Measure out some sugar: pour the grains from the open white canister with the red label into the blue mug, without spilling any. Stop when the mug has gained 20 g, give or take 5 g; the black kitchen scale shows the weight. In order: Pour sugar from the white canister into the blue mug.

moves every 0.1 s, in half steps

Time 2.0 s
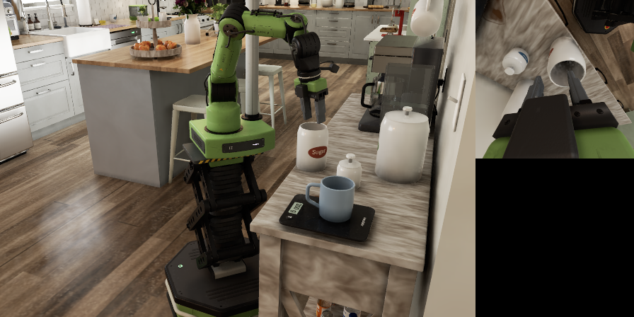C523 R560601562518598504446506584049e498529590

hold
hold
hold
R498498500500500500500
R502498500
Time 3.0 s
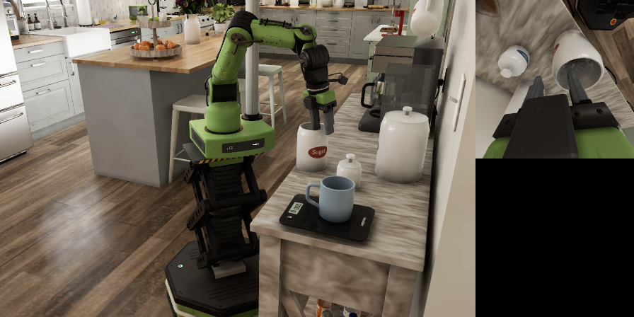C523 R567612561518598504447507584049e504535586

R507566502
R505552503
R503536503
R499516502
hold
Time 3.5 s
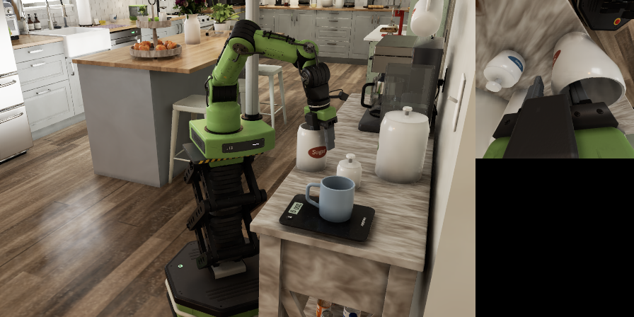C523 R568622561518598503447507584049e505540581

hold
R498496500
R498498500500500500460
R498498500500500500460
R498498500500500500460
hold
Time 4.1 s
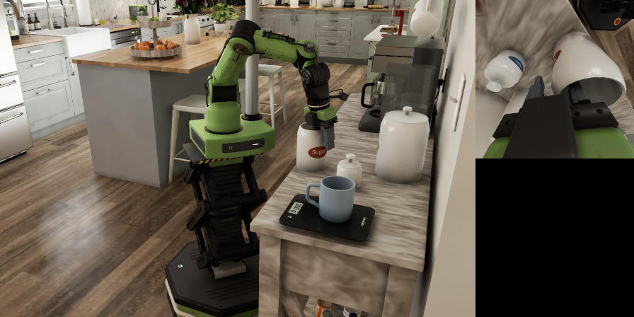C523 R568622561518598503447507584040e505540581

R497496503500500500460
hold
hold
hold
hold
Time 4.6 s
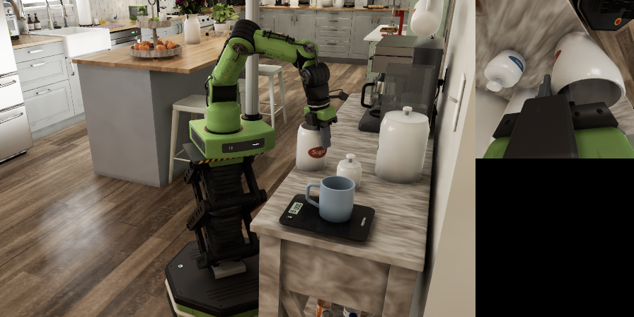C523 R568622561518598503447507584014e505540581

hold
hold
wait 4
R495494503
R493492504
hold
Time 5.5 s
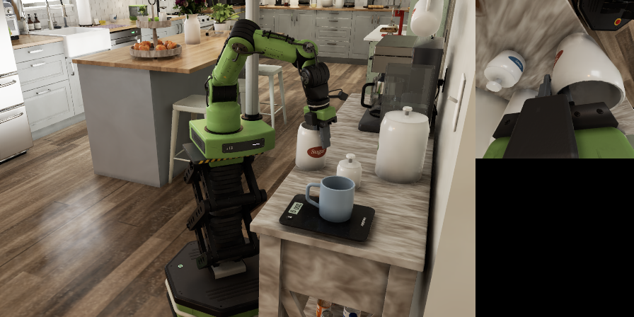C523 R568622561518598503447507584013e505540581

R496494501
R498496500
hold
hold
hold
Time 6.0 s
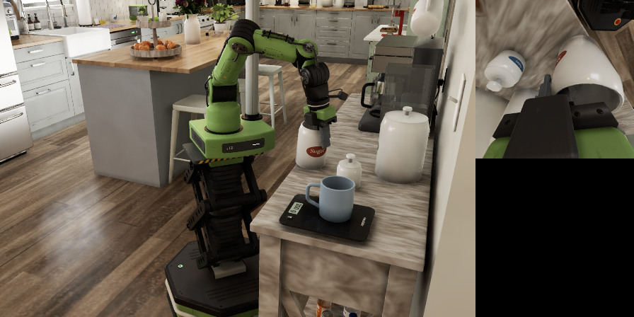C523 R568622561518598503447507584013e505540581

R495478503
R492460502500500498500
R491438498497500497500
R490418492493500496500
R493402481488500493500
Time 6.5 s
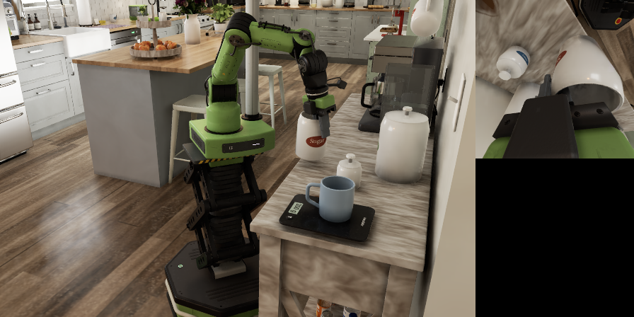C523 R567611560520598500447511584013e502534586

R496396470485500489500
R496394460482500488500
R496398453480500487500
R499412447475500484500
R499432438470502481500
